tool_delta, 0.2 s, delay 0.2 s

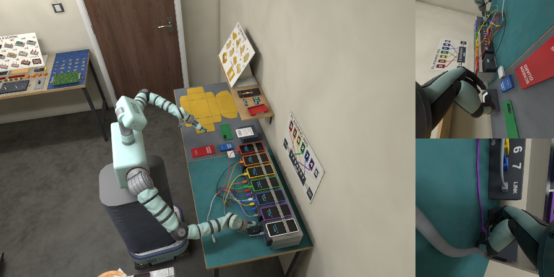R 218 1635 725, 39 79 -47, 80 -4 60, 2, tips 14 28 89, 15 50 90, 5 37 58. L -75 1491 1406, 53 81 27, -64 17 75, 7, tips 15 -25 90, 15 -54 91, 6 -37 62. Base. Camera 1635, -3 75 67, 100 3 0

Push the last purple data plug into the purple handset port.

R500500500500500500498t502516492i503485492m500500497 L500500500500500500501t501500500i500500500m500500500 B500500500
